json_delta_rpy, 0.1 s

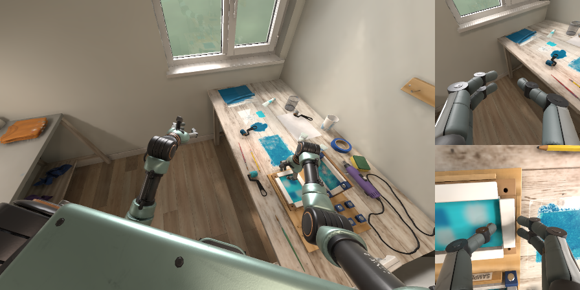R 588 -264 45, 5 3 -100, 87 49 5, 35, tips 0 -28 146, 12 24 146, -12 24 146. L 559 272 294, 87 5 -49, -3 -99 -17, 34, tips 0 26 145, 12 -25 146, -12 -25 146. Base. Head 14 52. Camera 127 19 786, 60 15 -79, 24 -97 0

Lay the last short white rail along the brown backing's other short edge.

{"right": {"position": {"x": -1.1, "y": -1.4, "z": 7.6}, "rotation": {"roll": 0.0, "pitch": 0.0, "yaw": 0.5}, "grip": 0.29, "thumb": {"thumb_x": 0.0, "thumb_y": 1.6, "thumb_z": -0.1}}}
